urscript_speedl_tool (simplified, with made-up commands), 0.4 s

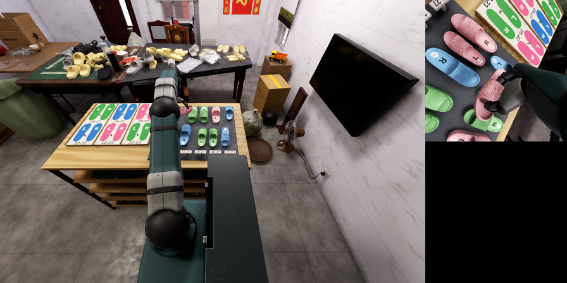R -178 599 772, 58 81 3, -80 57 19, 31, tips 15 21 124, 21 67 125, 4 66 124. Base. Head -90 50. Camera 746, 0 77 64, 100 0 0

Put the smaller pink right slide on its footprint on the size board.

speedl(in_tool([0.055, -0.014, 0.001, -0.14, -0.70, -2.05]), a=5)
rq_move(212)
set_thumb([0.000, 0.000, 0.000])
set_index([0.000, 0.000, 0.000])
set_middle([0.000, 0.000, 0.000])
set_base([0.000, 0.000, 0.000])
set_head([0.00, 0.00])
